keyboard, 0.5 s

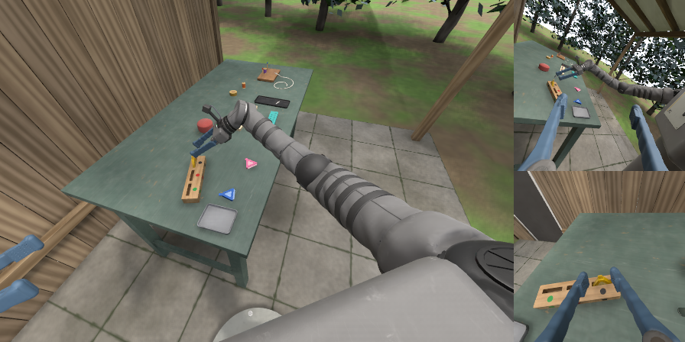R -244 516 593, -80 60 -5, -6 1 100, 44. L -377 338 101, 68 7 73, 70 -36 -62, 124. Camera 625, 0 74 67, 100 0 0

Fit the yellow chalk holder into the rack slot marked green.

R> a4 f7 s1 x8
